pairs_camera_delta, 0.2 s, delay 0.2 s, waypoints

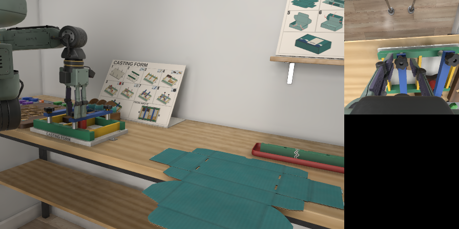R -333 -11 967, -6 97 22, -85 -16 49, 41. Base. Camera 1173, 6 -97 -22

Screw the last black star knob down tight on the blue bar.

position x=+0 y=-1 z=+0 rotation rx=+3.0 ry=-54.1 rz=-12.4 | base forward=+0 left=+1 turn_left=+0.0
